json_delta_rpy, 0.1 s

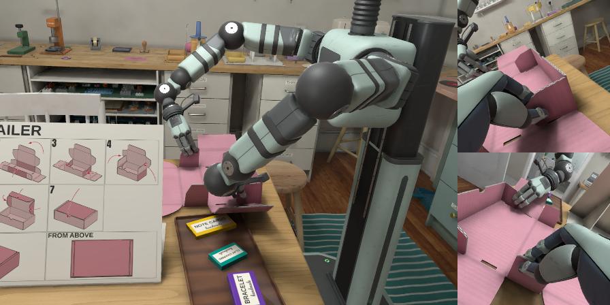R 483 -55 799, -43 12 -89, -1 99 13, 0, tips 13 31 104, 18 40 105, 3 42 104, -10 42 103. L 360 152 773, -46 -28 -84, -15 96 -24, 0, tips 12 -34 105, 17 -44 106, 3 -46 105, -11 -45 102. Base. Camera 514 985 1271, -12 -90 -41, -99 10 6

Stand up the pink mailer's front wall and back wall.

{"right": {"position": {"x": -5.5, "y": 0.6, "z": 0.1}, "rotation": {"roll": -0.1, "pitch": -5.1, "yaw": 0.3}}}
